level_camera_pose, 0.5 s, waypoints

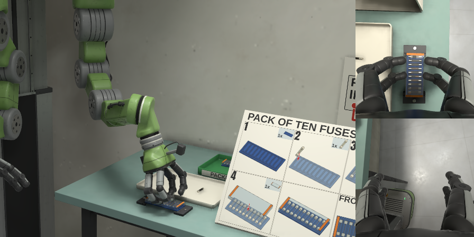R -416 534 1168, 53 82 -19, -51 13 -85, 126, tips 18 -74 147, 18 74 147, -18 74 147, -18 -74 147. L 8 566 1264, 36 90 -22, -49 -1 -87, 33, tips 18 25 131, 18 -24 131, -18 -24 132, -18 25 132. Base. Camera 590, 1 26 97, 100 -4 0
R396633542553582481449513415126t500500500i500500500m500500500r500500500 L502642566536590478451499413033t500500500i500500500m500500500r500500500 B500500500

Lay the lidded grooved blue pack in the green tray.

R396633542554582481449513415126 L502636566537590478451499413033m500506496r500493498
